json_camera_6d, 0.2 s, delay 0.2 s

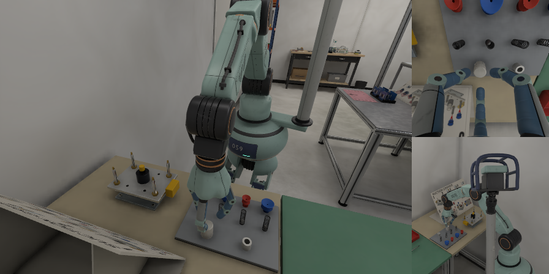R 5 187 473, -2 88 47, 66 36 -66, 42, tips 0 -29 147, 25 14 147, -25 15 147. Base. Camera 469, 2 -88 -48
{"arm": {"position": [0.005, 0.187, 0.473], "rotation": [0.750, -0.295, 0.592, 0.661, 0.365, -0.656], "gripper": 0.042, "thumb": [0.000, -0.029, 0.147], "index": [0.025, 0.014, 0.147], "middle": [-0.025, 0.015, 0.147]}, "base": [0.000, 0.000, 0.000]}

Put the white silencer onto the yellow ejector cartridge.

{"arm": {"position": [0.004, 0.208, 0.482], "rotation": [0.747, -0.294, 0.596, 0.664, 0.366, -0.652], "gripper": 0.041, "thumb": [0.000, -0.029, 0.147], "index": [0.024, 0.013, 0.147], "middle": [-0.025, 0.015, 0.147]}, "base": [0.000, 0.000, 0.000]}
